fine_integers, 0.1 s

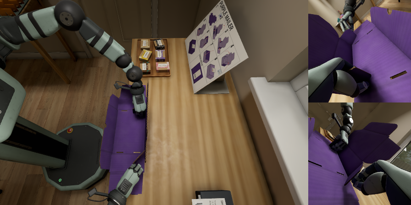R 526 -198 815, 27 51 -82, 58 59 56, 0, tips 11 38 103, 18 41 105, 3 44 105, -10 42 102. L 541 53 794, -9 -3 -100, -25 97 -1, 0, tips 13 -28 103, 17 -40 104, 4 -40 103, -10 -40 102. Base. Camera 599 -265 1476, 3 48 -88, 100 -7 0
52574,-19770,81542,10295,27354,9233,0,1061,3839,10253,1840,4126,10515,308,4361,10515,-1006,4237,10233,54132,5274,79376,3796,-30272,259,0,1285,-2848,10328,1694,-3954,10380,382,-3973,10328,-996,-3965,10191,0,0,0

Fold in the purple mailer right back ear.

50279,-17123,80823,10278,27410,9247,0,1228,3864,10237,1824,4013,10492,327,4258,10477,-1002,4294,10219,54075,5411,77757,3872,-30039,184,0,1366,-4000,9936,1679,-3445,10193,388,-3812,10290,-1010,-3926,10169,4,6,-1
